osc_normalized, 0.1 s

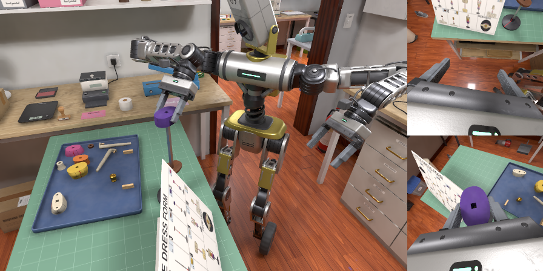R 504 -132 356, 70 -5 -71, -8 -100 0, 57. L 369 322 284, 50 -42 -76, -77 -62 -16, 110. Base. Camera 1057 302 751, -73 -40 -56, -48 88 0

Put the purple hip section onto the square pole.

[0.001, -0.001, -0.101, 0.000, 0.000, 0.000, 0.06, 0.000, 0.000, 0.000, 0.000, 0.000, 0.000, -1.00, 0.000, 0.000, 0.000]
